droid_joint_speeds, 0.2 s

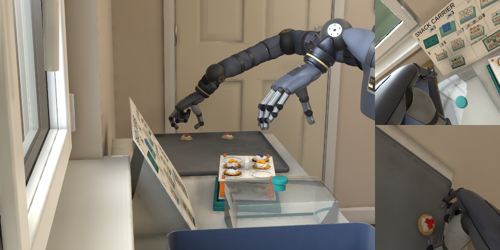R joints 87 72 -106 86 65 -40 42, 587 -486 824, 0 0 -100, 98 -21 0, 36, tips 15 12 111, 16 82 113, 6 43 74, -10 40 66, -21 39 60. L joints 95 69 -73 111 74 -81 42, 534 320 1052, 0 0 -100, -100 0 0, 96, tips 15 12 123, 21 -106 124, 4 -106 125, -13 -107 122, -28 -104 102. Torso joints 627. Base. Camera 1061 1617 1411, -21 -94 -26, -98 22 0

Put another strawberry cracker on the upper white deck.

[-0.22, -0.08, -0.03, -0.11, -0.14, 0.22, 0.15, 0.62, 0.000, 0.000, 0.000, 0.000, 0.000, 0.000, 0.000, 0.000, 0.000, 0.000, 0.000, 0.000, 0.000, 0.000, 0.000, 0.00, 0.00, 0.00, 0.01, 0.00, 0.00, 0.00, 0.00, 0.000, 0.000, 0.000, 0.000, 0.000, 0.000, 0.000, 0.000, 0.000, 0.000, 0.000, 0.000, 0.000, 0.000, 0.000, 0.000, 0.000, 0.000, 0.00]
